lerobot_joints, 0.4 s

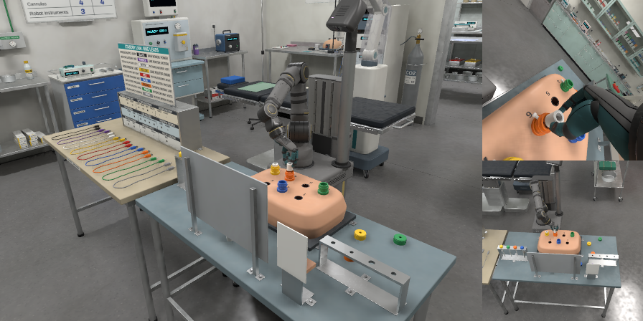R joints -39 -15 -24 129 35 59 -93, 310 161 183, 0 0 -100, 0 100 0, 10, tips 13 24 104, 13 56 105, 6 37 56. Torso joints 472. Base. Camera 1272 984 757, -60 -69 -40, -74 67 -4
{"j1.pos": -39.0, "j2.pos": -14.6, "j3.pos": -24.5, "j4.pos": 128.9, "j5.pos": 35.2, "j6.pos": 59.2, "j7.pos": -92.5, "grip.pos": 13, "thumb_x.pos": 12.6, "thumb_y.pos": 23.5, "thumb_z.pos": 104.1, "index_x.pos": 12.6, "index_y.pos": 55.8, "index_z.pos": 105.0, "middle_x.pos": 5.7, "middle_y.pos": 36.9, "middle_z.pos": 55.5, "t1.pos": 471.6, "forward.pos": 0.0, "left.pos": 0.0, "turn_left.pos": 0.0}

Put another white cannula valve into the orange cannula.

{"j1.pos": -39.1, "j2.pos": -13.4, "j3.pos": -25.2, "j4.pos": 130.2, "j5.pos": 36.4, "j6.pos": 57.7, "j7.pos": -94.9, "grip.pos": 0, "thumb_x.pos": 12.8, "thumb_y.pos": 28.0, "thumb_z.pos": 103.1, "index_x.pos": 13.5, "index_y.pos": 51.1, "index_z.pos": 103.9, "middle_x.pos": 5.7, "middle_y.pos": 37.0, "middle_z.pos": 55.7, "t1.pos": 471.6, "forward.pos": 0.0, "left.pos": -0.2, "turn_left.pos": 0.0}
